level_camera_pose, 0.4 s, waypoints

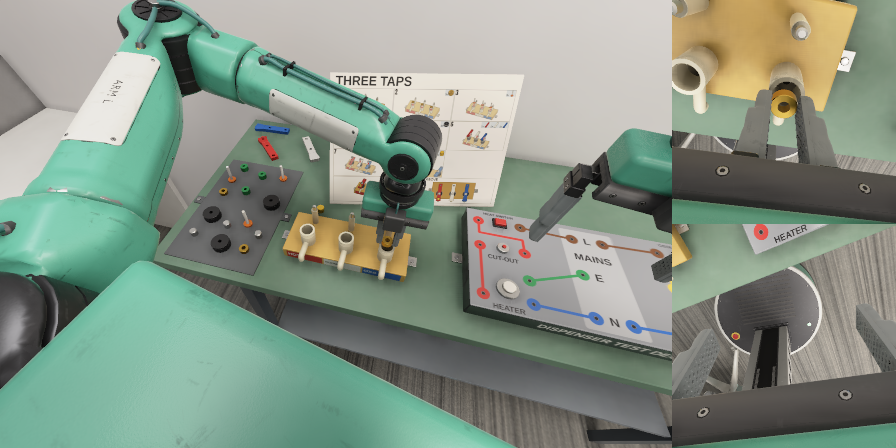R 286 257 166, 0 100 0, 90 0 -43, 110. L 101 449 314, 0 100 0, 97 0 -25, 20. Base. Head 25 52. Camera 544, 0 79 61, 100 0 0
R571564292500600500590500457110 L525612329500600500597500475020 B500500500 E500500

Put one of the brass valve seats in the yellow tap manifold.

L526614329500600500597500475017
